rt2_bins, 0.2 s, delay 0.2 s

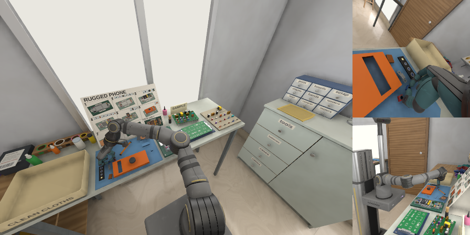R 476 284 854, 0 0 -100, -27 96 0, 1, tips 15 29 90, 16 49 91, 5 37 58. Base. Camera 16 120 1431, 69 -35 -63, -46 -89 0

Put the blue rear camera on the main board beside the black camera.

0 130 111 138 128 128 100 255 128 128 128 128 128 128 128 128 128 128 128 128
